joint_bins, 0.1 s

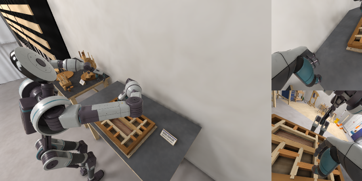R joints 107 37 -99 92 120 -91 -112, 614 -130 916, -1 -1 -100, -96 27 0, 33, tips 21 31 153, 34 84 154, 9 84 154. L joints 126 74 -118 107 85 -37 6, 691 393 965, 0 -1 -100, -88 47 -1, 32, tips 21 -32 153, 34 -84 155, 9 -85 155. Torso joints 480. Base. Camera 72 -908 1848, 53 57 -63, 69 -72 -6

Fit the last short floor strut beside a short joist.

131 137 128 130 129 127 128 70 128 128 128 128 128 128 128 128 128 129 128 128 128 128 127 128 70 128 128 128 128 128 128 128 128 128 127 128 128 128
